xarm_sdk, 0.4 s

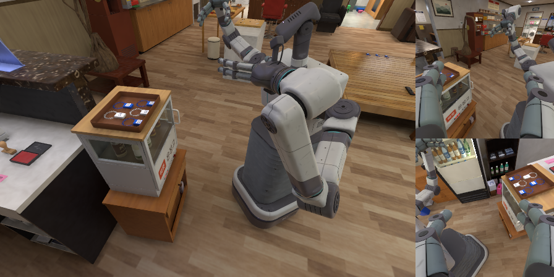R 372 -308 1321, 57 61 -56, 64 -75 -16, 111, tips 0 -65 146, 12 64 147, -12 64 147. L 483 136 1311, -5 -99 -12, -100 5 -2, 126, tips 0 75 145, 12 -74 147, -12 -74 147. Camera 807 577 1526, -31 -66 -69, -91 42 0
right.set_servo_cartesian([371.6, -308.2, 1321.4, -164.1, -54.7, 27.7])
right.set_gripper_position(748)
right.move_thumb(0.0, -64.6, 145.9)
right.move_index(11.5, 63.5, 147.1)
right.move_middle(-11.5, 63.5, 147.1)
left.set_servo_cartesian([483.3, 135.7, 1311.5, -169.4, -83.1, -103.6])
left.set_gripper_position(850)
left.move_thumb(0.0, 75.2, 145.4)
left.move_index(11.5, -74.1, 146.5)
left.move_middle(-11.5, -74.1, 146.5)

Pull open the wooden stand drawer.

right.set_servo_cartesian([382.1, -264.9, 1273.9, -143.3, -49.4, 20.9])
right.set_gripper_position(575)
right.move_thumb(0.0, -54.2, 145.6)
right.move_index(11.5, 45.7, 146.7)
right.move_middle(-11.5, 45.7, 146.7)
left.set_servo_cartesian([484.4, 135.1, 1311.1, -169.1, -83.2, -103.8])
